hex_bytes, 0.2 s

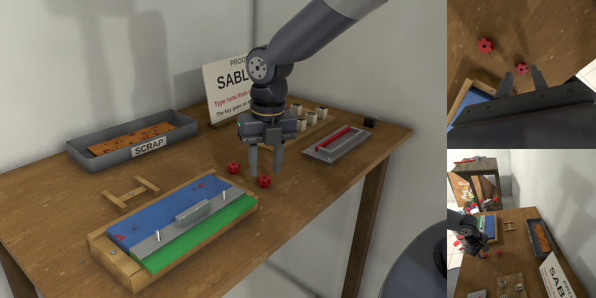R 85 410 685, 0 100 0, 98 0 20, 40. Base. Camera 455, 0 47 88, 100 1 0

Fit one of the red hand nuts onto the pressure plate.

7F87F9891800800800A98800800800
